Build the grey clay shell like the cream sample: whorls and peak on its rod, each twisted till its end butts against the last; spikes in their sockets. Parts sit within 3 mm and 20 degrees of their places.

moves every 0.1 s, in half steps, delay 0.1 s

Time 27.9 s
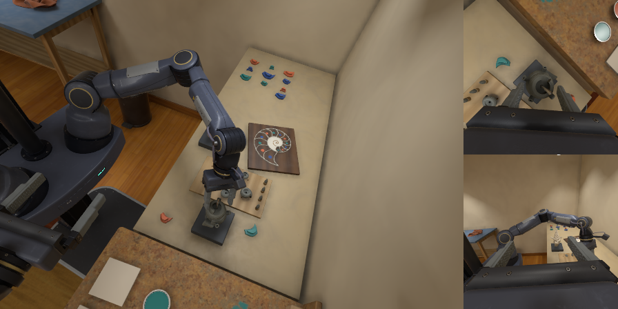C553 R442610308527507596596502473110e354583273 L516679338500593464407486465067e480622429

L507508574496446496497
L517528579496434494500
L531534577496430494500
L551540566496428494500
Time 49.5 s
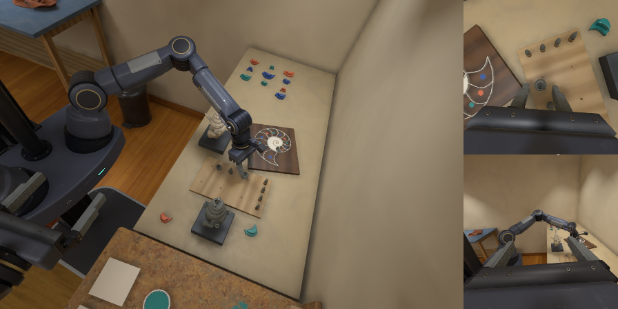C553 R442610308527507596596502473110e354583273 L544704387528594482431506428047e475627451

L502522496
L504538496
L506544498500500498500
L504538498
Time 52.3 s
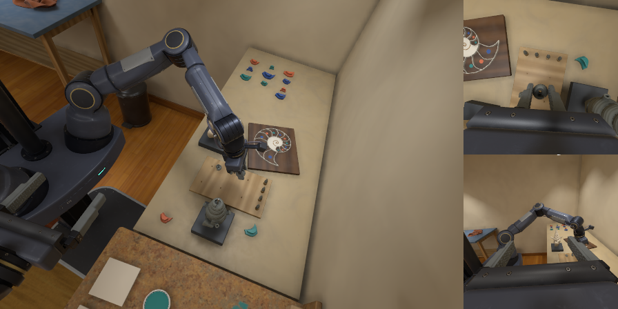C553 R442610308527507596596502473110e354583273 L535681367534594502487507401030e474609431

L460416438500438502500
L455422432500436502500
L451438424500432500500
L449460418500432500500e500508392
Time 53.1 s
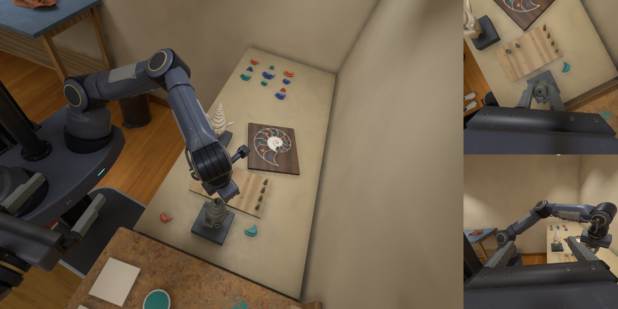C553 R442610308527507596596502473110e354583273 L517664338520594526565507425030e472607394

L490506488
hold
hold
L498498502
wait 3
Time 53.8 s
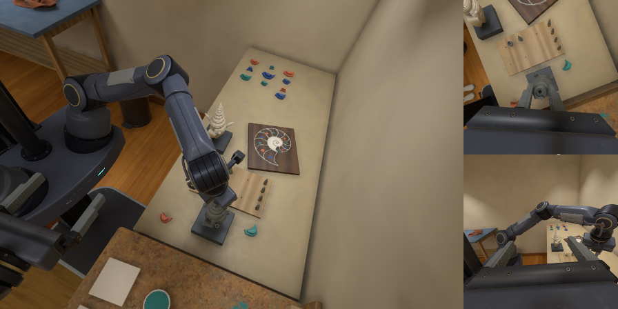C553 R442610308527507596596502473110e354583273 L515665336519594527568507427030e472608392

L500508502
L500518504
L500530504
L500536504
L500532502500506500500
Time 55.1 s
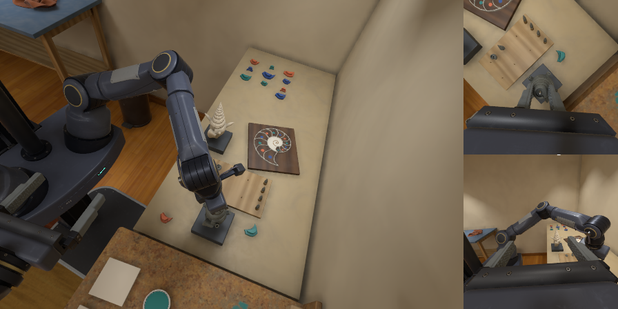C553 R442610308527507596596502473110e354583273 L516674336528594517532507406030e474609400

hold
hold
L498502502500502500514
L498502502500500500511
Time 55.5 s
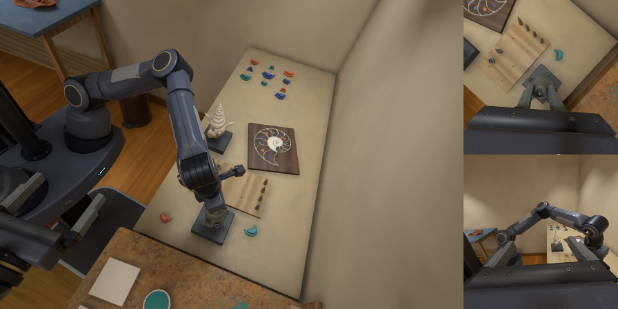C553 R442610308527507596596502473110e355583273 L516674336529594516529507405030e474608400

hold
hold
L496488502
L494472500
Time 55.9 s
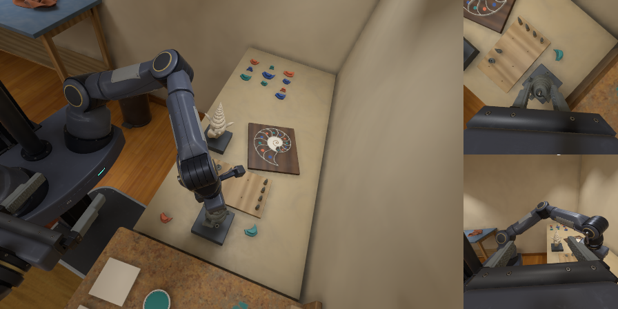C553 R442610308527507596596502473110e354583273 L516674336529594516529507405041e474608400

L490460502498502498500
L488456508500504498500
L489470532500508496500
L494496562500514492500
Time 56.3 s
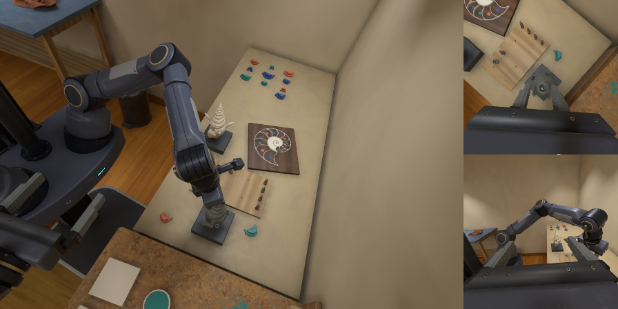C553 R442610308527507596596502473110e354583273 L514666338531594515526506404041e472603404

L497524590500518490500e494478594
L496540602502522488500e488482603
L496552604501524486500
L496560600501524486500
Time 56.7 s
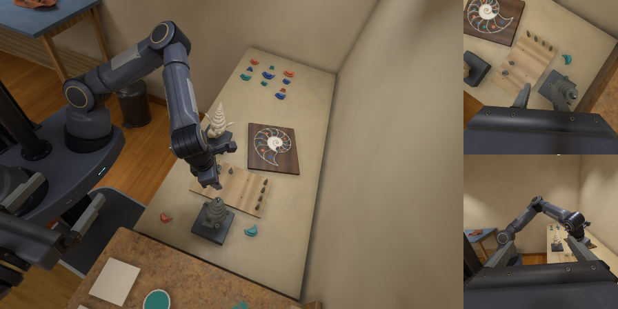C553 R442610308527507596596502473110e354583273 L514674358542590510512505401041e469599424

L496564600500524488500
L496564596500524488500
L496564596501524486500
L498564596501524486500e477506567
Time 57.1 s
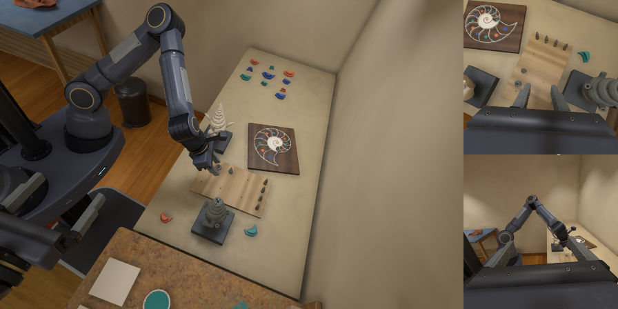C553 R442610308527507596596502473110e355583273 L514688378552586502495505400041e463596440

L497564586502522488500e484516563
L501562572500518490500e494526550
L502554548500514494500e503530536
L505540524
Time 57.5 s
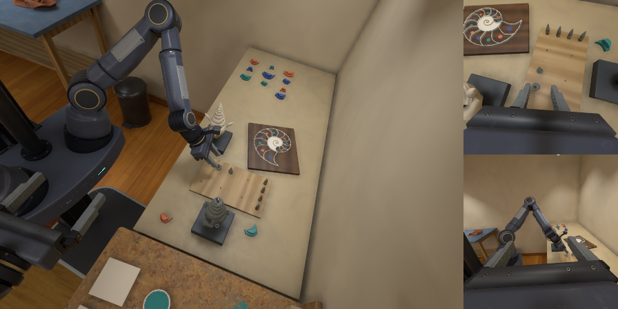C553 R442610308527507596596502473110e355583273 L514701393557582495481506402041e461601451

L504526508
hold
L500500500
hold
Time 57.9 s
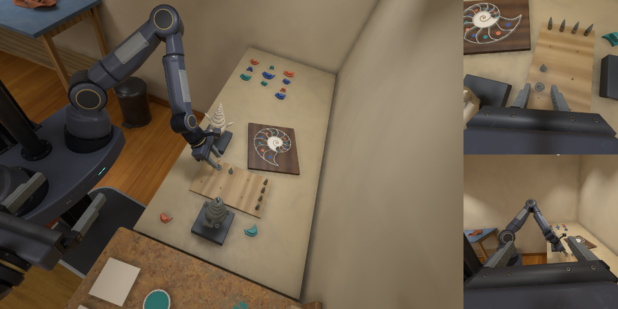C553 R442610308527507596596502473110e355583273 L515704394557582494481507402041e463604452

hold
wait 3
L502510502
L506524502
L510536502500500498500
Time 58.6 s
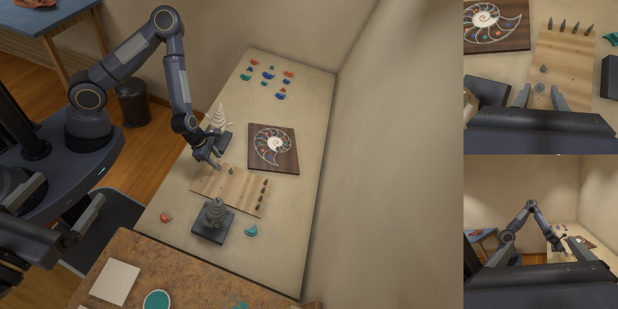C553 R442610308527507596596502473110e355583273 L516707394557582494481507402041e464606452

L512542504
L510536504
L508526502
L504512500
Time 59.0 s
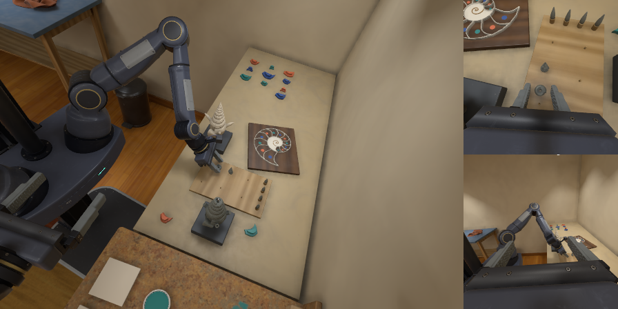C553 R442610308527507596596502473110e355583273 L519714394558581494481507402041e468613453

hold
hold
L496498500500500500479
hold
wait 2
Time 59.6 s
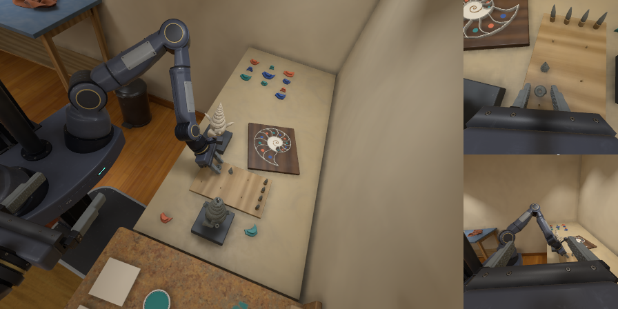C553 R442610308527507596596502473110e355583273 L519715394558581494481507402041e469613452

hold
hold
hold
hold
L498484500500500500495
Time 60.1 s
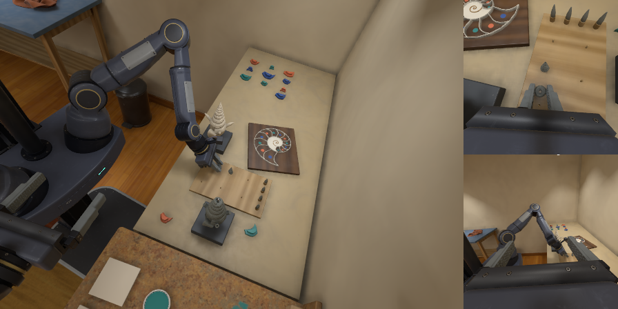C553 R442610308527507596596502473110e355583273 L519715394558581494481507402024e469613452

L500466498
L499442482500496500500
L497426464500490500500
L496416444500484500500e492456456
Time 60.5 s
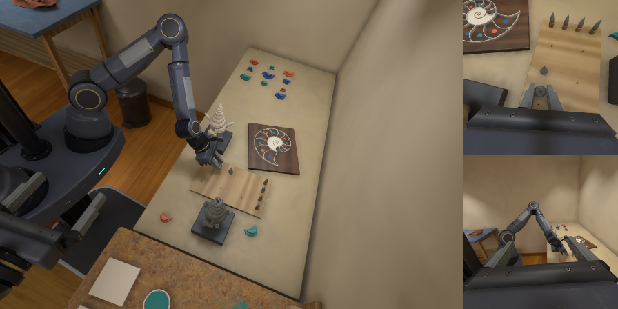C553 R442610308527507596596502473110e355583273 L519706392558581495483507402023e466605449

L497414434500480500500e498466452
L497410430500478500500e502470446
L497408430500478500500e502474444
L495410430500480500500e504480444
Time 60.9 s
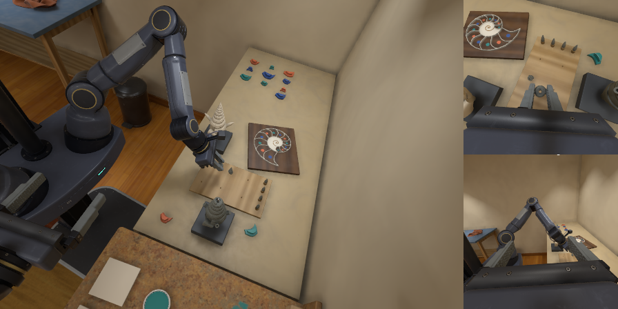C553 R442610308527507596596502473110e355583273 L518688378558581504497506400023e465598438

L495414430500480500500
L495416426500480500500
L495420420500478500500
L497438410500476500500
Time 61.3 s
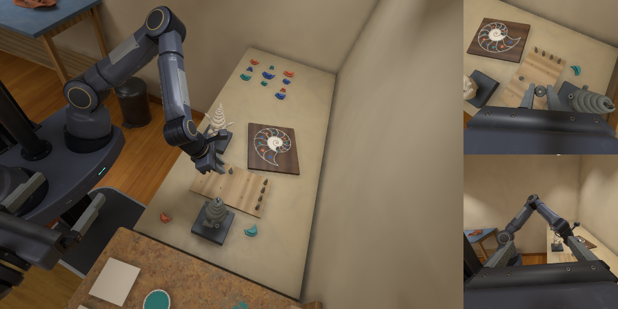C553 R442610308527507596596502473110e355583273 L517670362556582512512506401023e466595425

L496460404500476500500
L494484406502478500500
L495498416502482498500
L496506442500488498500
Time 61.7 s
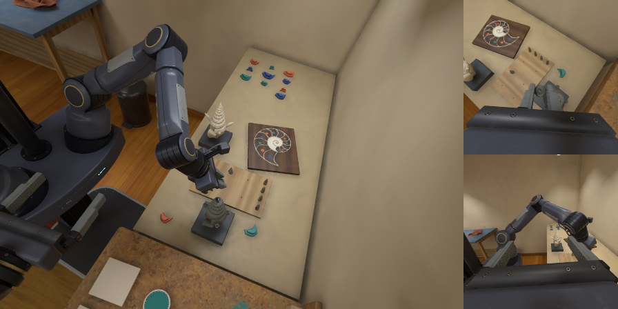C553 R442610308527507596596502473110e355583273 L516663343553582522528508404023e470601403

L497506464498492498500
L500504488
hold
hold
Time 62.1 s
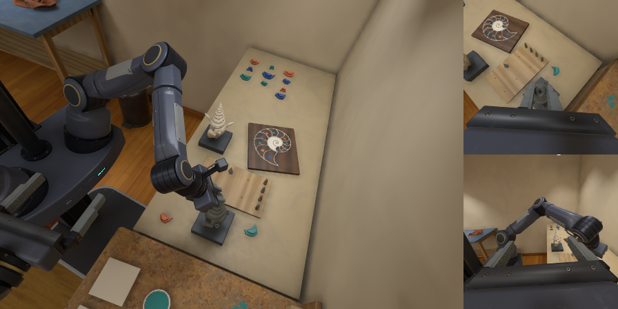C553 R442610308527507596596502473110e354583273 L516664336552582524533507406023e470603397

hold
hold
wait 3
L498506502500500500506
L498516502e510514498
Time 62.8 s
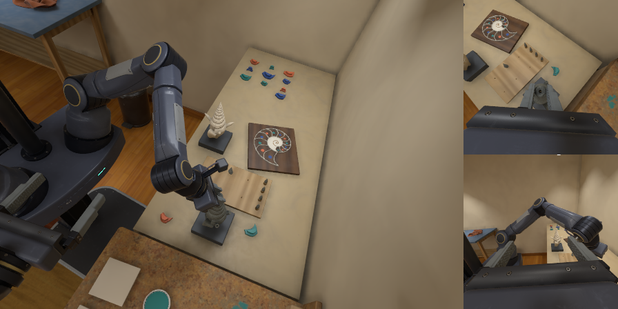C553 R442610308527507596596502473110e354583273 L516665336552582524533507406023e470603397

L500524502500502500500
L500526502500504500500
L500520502500512500500
L498510502500522500500
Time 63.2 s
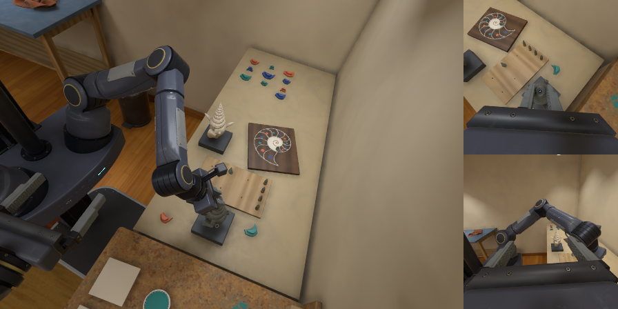C553 R442610308527507596596502473110e354583273 L516670336553581522529507405024e472605398

L498502502500532502500
L500500500500538502500
L500502500500542500500
L498502500498540500500
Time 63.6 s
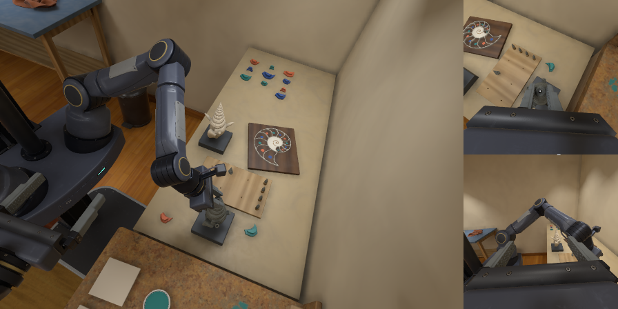C553 R442610308527507596596502473110e355583273 L516670335557582508503507400024e472603406

L498502500498532500500
L498502500500522500500
hold
L498502502500504502500
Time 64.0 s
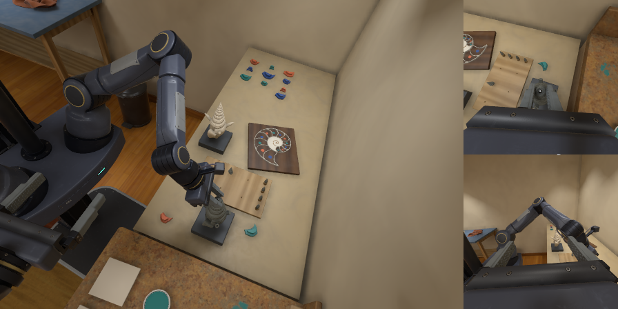C553 R442610308527507596596502473110e355583273 L516670335558581498487507401024e472602411

hold
hold
L498502502500500500515
L498502502500500500512
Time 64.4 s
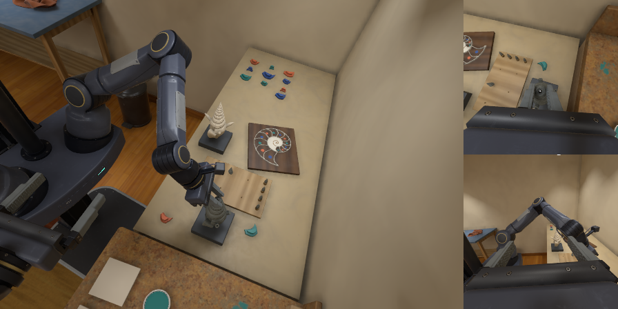C553 R442610308527507596596502473110e355583273 L516670335558582498486507401024e472602411

hold
hold
hold
hold
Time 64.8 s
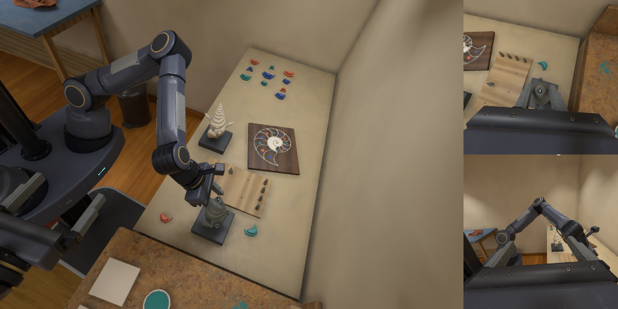C553 R442610308527507596596502473110e355583273 L516671335558582498486507401036e472602411

L498494502
L492482502
L484468503
L480462509
L485468521498502502500
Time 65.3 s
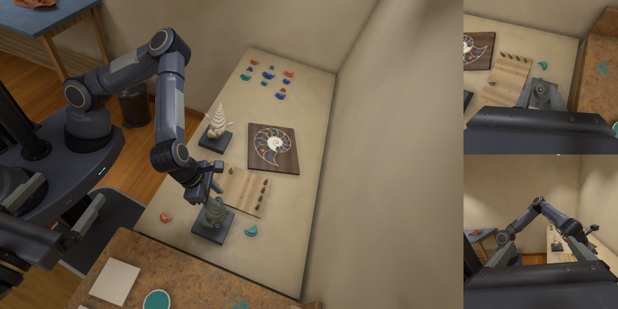C553 R442610308527507596596502473110e354583273 L514667335558582498486507401036e470599413

L498496546496502504500e494494550
L513528570494502506500
L521552587492502508500
L524558597490504508500
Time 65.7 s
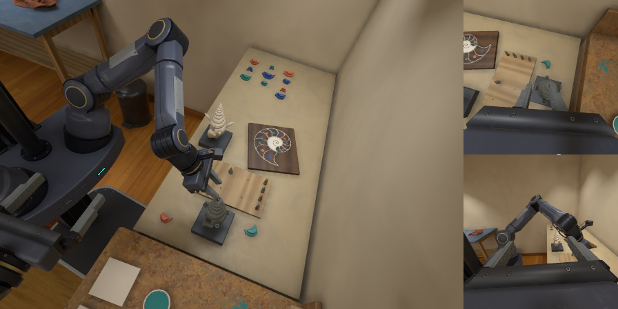C553 R442610308527507596596502473110e355583273 L515668346555583494485503401036e468598425

L524562603490504508500
L526562603490504508500e487520587
L524562597490504508500e487526581
L526564601490504508497e485528579
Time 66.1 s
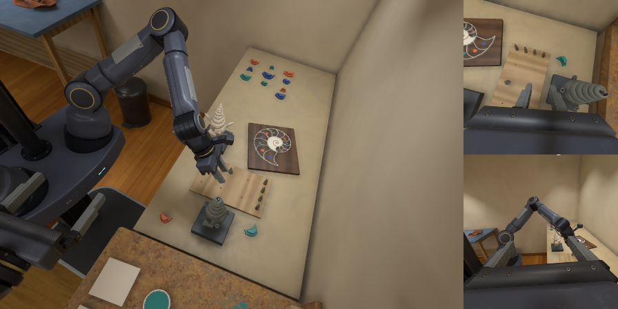C553 R442610308527507596596502473110e354583273 L521681366549586487482496402036e465601444

L526562603490504508500e483528573
L524560597490502508500e485534567
L521558579492502506500
L518554561494502504500
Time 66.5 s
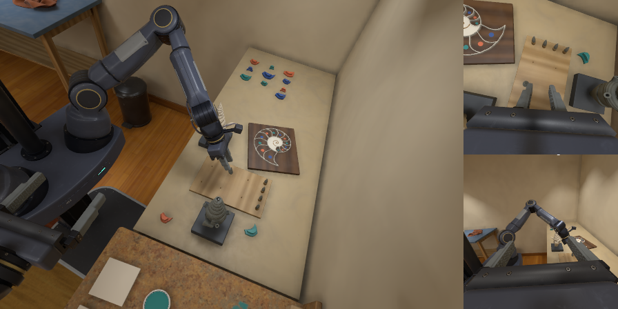C553 R442610308527507596596502473110e355583273 L526695387543588480480488403033e462608458

L511544530
L506532508
L502516498
L500504500
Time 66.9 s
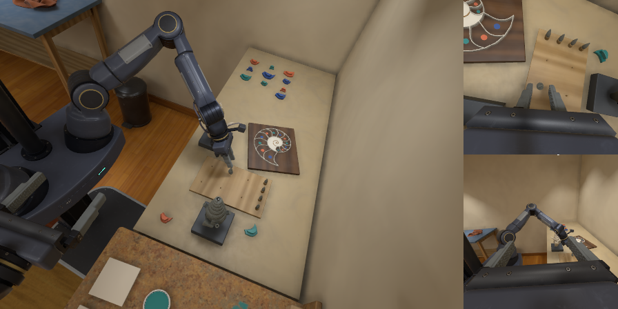C553 R442610308527507596596502473110e355583273 L529704392542588478479486403033e464613460

hold
hold
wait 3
L500510498
L502522494500502500500
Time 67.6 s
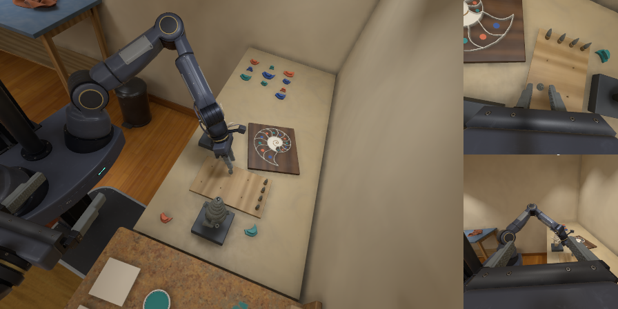C553 R442610308527507596596502473110e355583273 L529704392542588478480486403033e464614460

L506536492
L508544492502502500500
L506538494
L504524496
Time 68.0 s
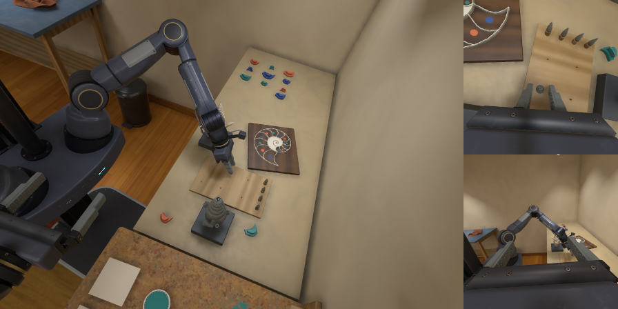C553 R442610308527507596596502473110e355583273 L531712390541588478478486403033e469619457

L502508498
hold
L498500500
L498500500500500500482
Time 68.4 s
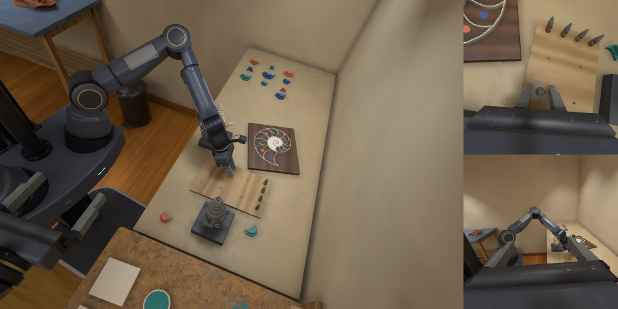C553 R442610308527507596596502473110e355583273 L531714390542588478478486403033e469620457

hold
hold
hold
hold
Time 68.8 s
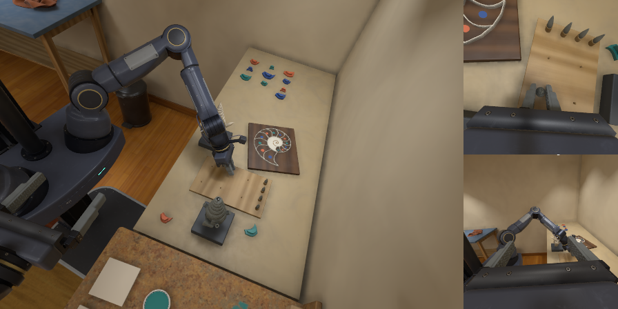C553 R442610308527507596596502473110e355583273 L531715390541588478478486403018e469620457

hold
L498498500500500500495
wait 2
L498480500
L498458496e490484504
L499436476
L500424452
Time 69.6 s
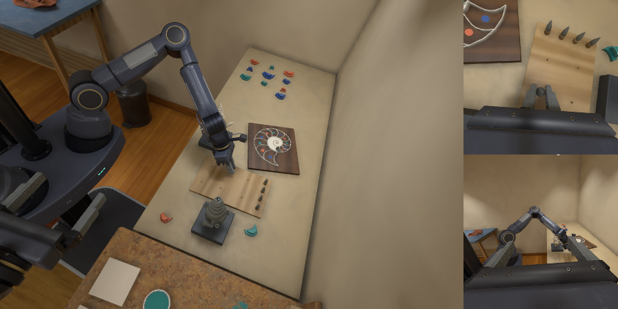C553 R442610308527507596596502473110e355583273 L531709389541588478478487403018e468617457

L501412428
L499408418
L499408416
L499408416498500500500
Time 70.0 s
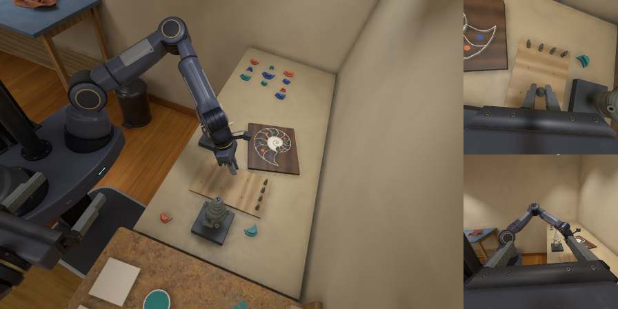C553 R442610308527507596596502473110e355583273 L532691374541588478478487403018e469609447

L497410414
L491412410e514484441
L474424407e512486438
L458440408e508484436
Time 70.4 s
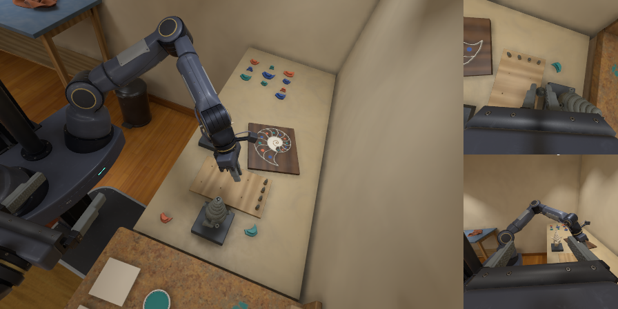C553 R442610308527507596596502473110e355583273 L530673356541588478478486403018e471605436

L446454410e504484438
L443472424
L452488448
L465494467
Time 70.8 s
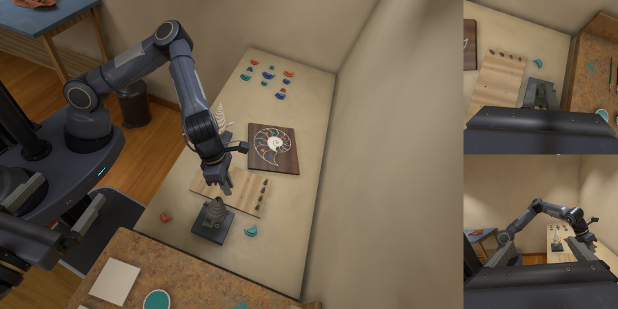C553 R442610308527507596596502473110e354583273 L519665338541588478478486403018e471602424

L483498487
hold
L498498502
hold
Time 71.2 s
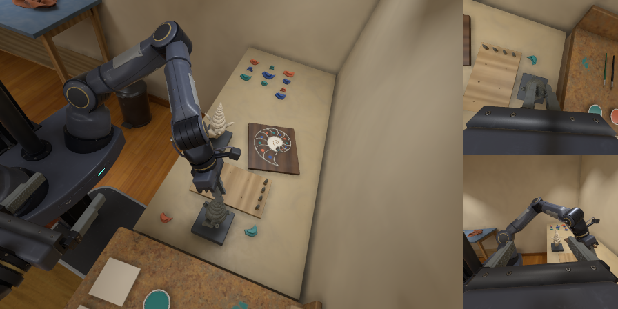C553 R442610308527507596596502473110e354583273 L516664335541588478478486403018e471602423

hold
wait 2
L498508502500494498500
L498514502500488498500
L498516500
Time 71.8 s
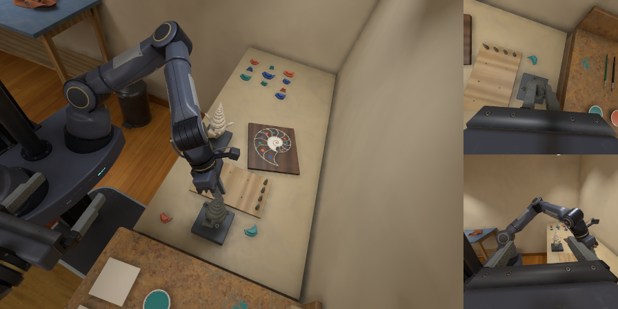C553 R442610308527507596596502473110e354583273 L516666335543588479482486403018e471601422

L500512502500502500500
L498508502500520500500
L498508500502536502500
L496508498502544502500
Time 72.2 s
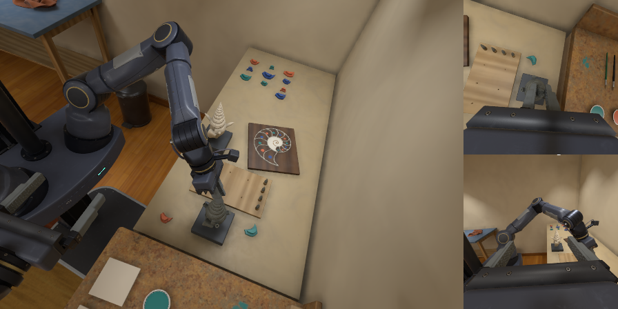C553 R442610308527507596596502473110e355583273 L517667335540588475471486405018e472603424

L496504498500546500500
L496500500500546500500
L496502500500544500500
L496502500500534500500
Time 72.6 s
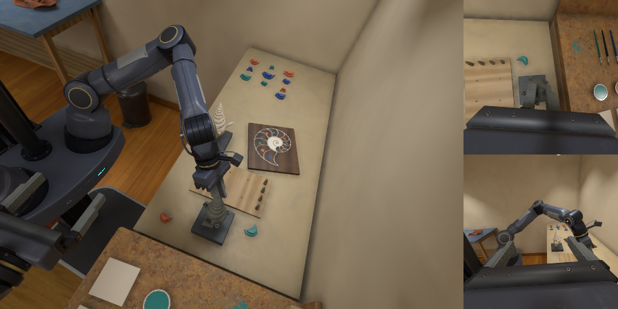C553 R442610308527507596596502473110e354583273 L516668334530588463442486420018e474608430

L496502502500524500500
hold
hold
L496502504500502502500
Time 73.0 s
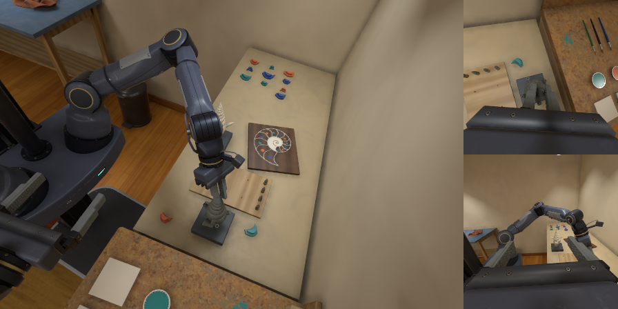C553 R442610308527507596596502473110e354583273 L516668334526588460434486426018e475610431

hold
hold
L496502504502500500514
L496502504502500500512
